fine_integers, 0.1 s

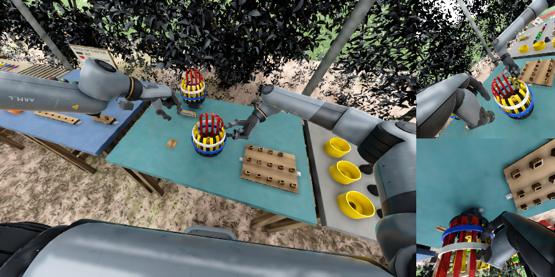R 537 -32 145, -27 96 -2, -41 -14 -90, 10, tips 16 26 124, 25 62 125, 6 44 67, -13 42 60. L 487 179 276, 6 -21 -98, -73 65 -18, 12, tips 17 -26 124, 25 -66 125, 6 -44 74, -13 -40 67. Base. Camera 124 9 621, 61 7 -79, 11 -99 0
53658,-3179,14480,-16164,1358,5610,1042,1637,2612,12374,2484,6188,12487,560,4421,6694,-1341,4195,5951,48699,17898,27614,12529,-28302,3348,1180,1706,-2641,12367,2523,-6588,12461,560,-4353,7444,-1312,-4042,6675,0,0,0

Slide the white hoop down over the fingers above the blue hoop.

54339,-5510,14567,-16156,1362,5599,944,1637,2912,12374,2534,6361,12493,560,4421,7294,-1341,4095,6451,48120,19560,28297,12500,-28292,3241,1194,1628,-2628,12367,2529,-6636,12452,560,-4354,7455,-1322,-4016,6639,1,0,3
